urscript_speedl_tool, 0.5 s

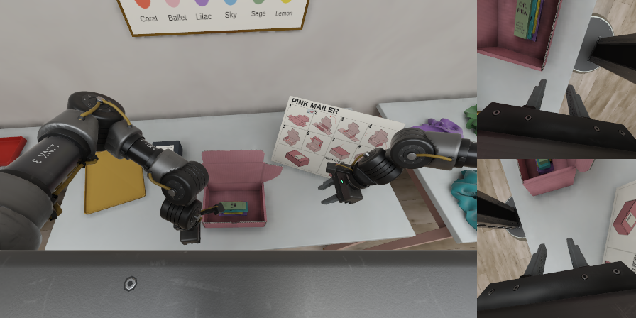R 289 657 258, -34 94 0, 0 0 100, 40. L -132 688 150, 0 100 0, 9 0 -100, 40. Base. Head 0 59. Camera 830, 0 86 52, 100 0 0

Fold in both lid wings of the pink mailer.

speedl(in_tool([0.000, 0.000, 0.000, 0.00, 0.00, 0.00]), a=5) # right
rq_move(161) # right
speedl(in_tool([0.001, 0.001, 0.001, 0.00, 0.00, 0.00]), a=5) # left
rq_move(163) # left
set_base([-0.161, -0.006, 0.152])
set_head([0.00, 0.00])
